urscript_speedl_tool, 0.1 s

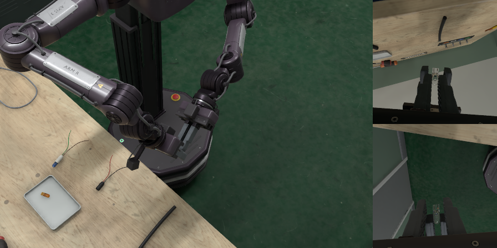R 6 1013 589, 48 87 13, -76 33 56, 24. L 16 1003 610, -45 37 -81, 76 -33 -57, 9. Camera 1142, 2 83 56, 100 -3 0

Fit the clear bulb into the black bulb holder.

speedl(in_tool([0.000, 0.001, -0.046, 0.00, 0.00, 0.00]), a=5) # right
rq_move(200) # right
speedl(in_tool([0.000, 0.000, 0.000, 0.00, 0.00, 0.00]), a=5) # left
rq_move(242) # left
